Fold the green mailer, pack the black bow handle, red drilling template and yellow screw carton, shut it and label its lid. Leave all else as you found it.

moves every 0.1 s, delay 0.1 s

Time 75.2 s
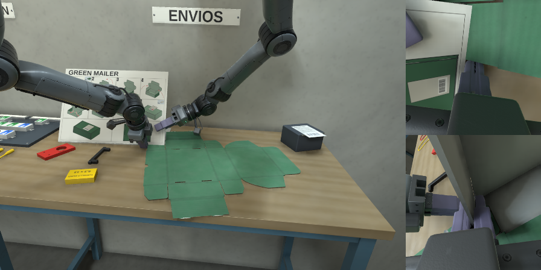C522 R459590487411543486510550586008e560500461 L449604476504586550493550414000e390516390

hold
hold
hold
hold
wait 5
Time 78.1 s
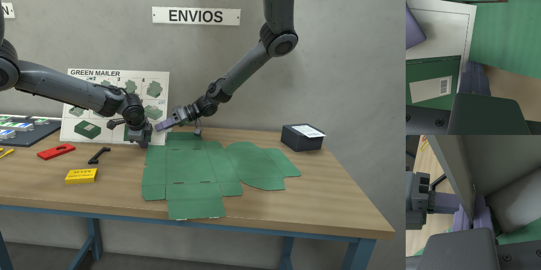C522 R460589486410542486510550586007e561501460 L449604476505586551492551414000e390516390

hold
hold
hold
hold
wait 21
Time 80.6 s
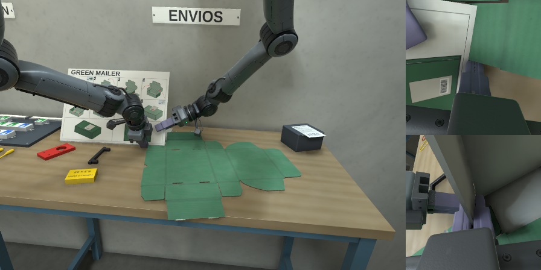C522 R460590486410542486510550586007e561501460 L449604476505586551493551414000e390516390

hold
hold
hold
hold
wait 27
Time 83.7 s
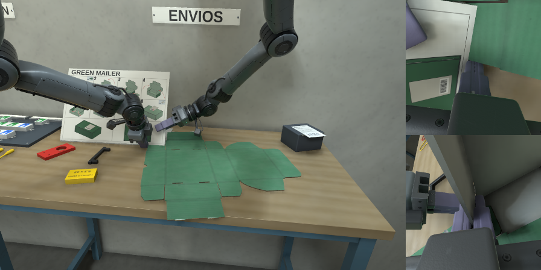C522 R460590486410542486510550586007e561501460 L449604476505586551493551414000e390516390

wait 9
R502501501 L499489484499501500536
R503501501 L499475469498500500500
R503501500 L503477461496498499500
L510486455494498498500
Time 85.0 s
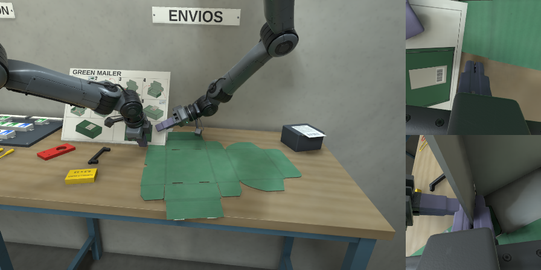C522 R460590486410542486510550586007e561501460 L449598469505587549492550414007e385516385

R502501501 L515491452493498497500
R501501501500501498500 L515494451492497497500
L515494452492497498500
L514494452493497498500
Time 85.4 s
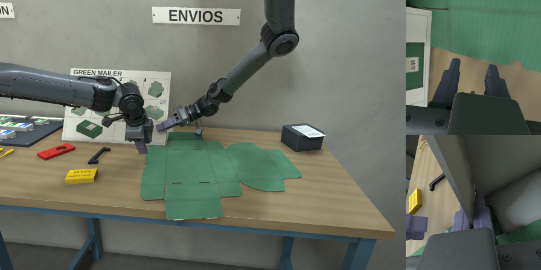C522 R461590486410542486510550586007e561500460 L456593449507591540498541409036e383518374

R500501500 L515494452493497498500
R500501500500501498500 L515495451492497498500
L514496451492497498500
L513498451492497498500
